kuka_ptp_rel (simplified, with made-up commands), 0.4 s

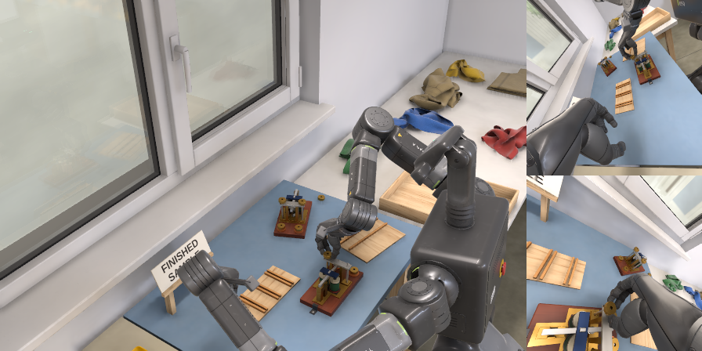R joints 123 5 -100 120 87 -100 141, 361 5 99, -1 0 -100, 86 -51 0, 14, tips 9 33 123, 24 63 125, 6 60 124, -10 43 56, -22 42 51. L joints 79 65 -36 85 111 -105 -48, 448 379 192, 0 0 -100, -26 97 -1, 17, tips 15 -24 124, 15 -69 126, 7 -43 74, -10 -40 66, -21 -40 59. Torso joints 216. Base. Camera -118 1156 1167, 43 -72 -54, -87 -49 -4

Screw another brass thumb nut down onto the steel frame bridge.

R: PTP_REL {A1 0.50, A2 -5.03, A3 -2.15, A4 -9.76, A5 12.22, A6 -4.77, A7 17.28}
R: GRIP(14.3)
R: SET_thumb({thumb_x -14.4, thumb_y -8.7, thumb_z 0.5})
R: SET_index({index_x 1.0, index_y 6.6, index_z 1.4})
R: SET_middle({middle_x 0.0, middle_y 1.6, middle_z -0.8})
R: SET_ring({ring_x 0.2, ring_y -1.7, ring_z 0.4})
L: PTP_REL {A1 0.15, A2 -0.12, A3 -0.04, A4 0.20, A5 -0.06, A6 0.00, A7 0.30}
L: GRIP(16.9)
